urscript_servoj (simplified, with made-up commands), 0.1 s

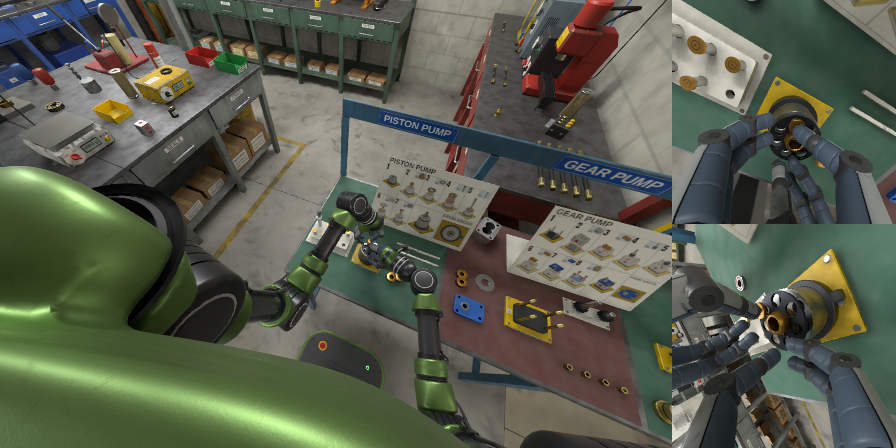R joints -17 -10 101 75 -48 102, 472 49 923, 28 58 -76, -35 -68 -65, 6, tips 0 -12 145, 12 11 146, -12 11 147. L joints -10 8 100 34 -84 126, 525 80 930, 0 -1 -100, 38 -92 1, 20, tips 0 18 145, 12 -18 147, -12 -18 147. Torso joints 709. Base. Camera 94 27 1701, 49 21 -85, 39 -92 0
right: servoj([-0.2961, -0.1696, 1.7706, 1.3125, -0.8308, 1.7785])
right: rq_move(244)
right: set_thumb([0.000, -0.012, 0.145])
right: set_index([0.012, 0.011, 0.146])
right: set_middle([-0.012, 0.011, 0.147])
left: servoj([-0.1723, 0.1317, 1.7467, 0.5884, -1.4714, 2.2036])
left: rq_move(215)
left: set_thumb([0.000, 0.018, 0.145])
left: set_index([0.012, -0.018, 0.147])
left: set_middle([-0.012, -0.018, 0.147])
set_torso([0.709])
set_base([0.000, 0.000, 0.0000])

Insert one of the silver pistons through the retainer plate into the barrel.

right: servoj([-0.2956, -0.1653, 1.7667, 1.3116, -0.8315, 1.7808])
right: rq_move(241)
right: set_index([0.012, 0.012, 0.146])
left: servoj([-0.1713, 0.1241, 1.6933, 0.5845, -1.4288, 2.1733])
left: rq_move(213)
left: set_thumb([0.000, 0.020, 0.146])
left: set_middle([-0.012, -0.018, 0.146])
set_base([0.000, 0.000, 0.0002])
